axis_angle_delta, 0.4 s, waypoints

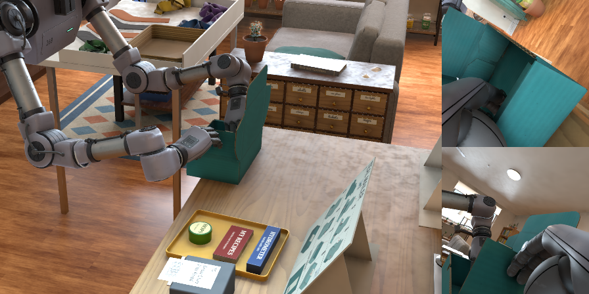R 573 -137 950, 14 75 -65, 33 58 74, 32, tips 15 24 124, 23 71 126, 5 70 125, -13 71 122, -33 71 109. L 623 103 862, 38 -1 -93, 10 99 3, 72, tips 15 -3 124, 24 -90 126, 5 -91 125, -15 -91 122, -37 -91 108. Base. Camera 1059 -1665 1781, -24 85 -46, 96 29 2

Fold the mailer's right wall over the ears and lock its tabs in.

right position: 1.3 1.2 -1.0; rotation: -0.30 -0.78 0.55 19.6; gripper: 3.2; thumb: 0.0 0.0 0.0; index: 0.0 -0.1 0.0; ring: 0.0 0.0 0.0; little: 0.0 0.0 0.0
left position: -0.2 0.0 -1.3; rotation: 0.98 0.05 0.18 1.7; gripper: 7.3; thumb: 0.0 0.0 0.0; index: 0.0 -0.3 0.0; middle: 0.0 0.0 0.0; ring: -0.1 0.0 0.0; little: 0.0 0.0 0.0
